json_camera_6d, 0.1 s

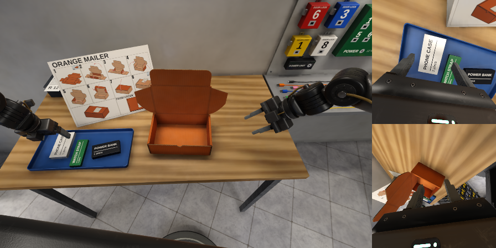R 246 1 666, -57 35 74, 43 90 -9, 51. L -534 51 729, -3 39 92, 100 -7 6, 93. Base. Head 7 53. Camera 697, 0 -61 -79
{"right": {"position": [0.246, 0.001, 0.666], "rotation": [0.700, -0.268, 0.662, 0.429, 0.899, -0.090], "gripper": 0.051}, "left": {"position": [-0.534, 0.051, 0.729], "rotation": [-0.090, -0.919, 0.385, 0.996, -0.072, 0.061], "gripper": 0.093}, "base": [0.000, 0.000, 0.000], "head": [0.122, 0.918]}

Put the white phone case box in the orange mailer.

{"right": {"position": [0.246, 0.001, 0.667], "rotation": [0.700, -0.267, 0.662, 0.429, 0.899, -0.091], "gripper": 0.051}, "left": {"position": [-0.541, 0.073, 0.762], "rotation": [-0.082, -0.914, 0.398, 0.996, -0.064, 0.057], "gripper": 0.087}, "base": [0.000, 0.000, 0.000], "head": [0.121, 0.918]}
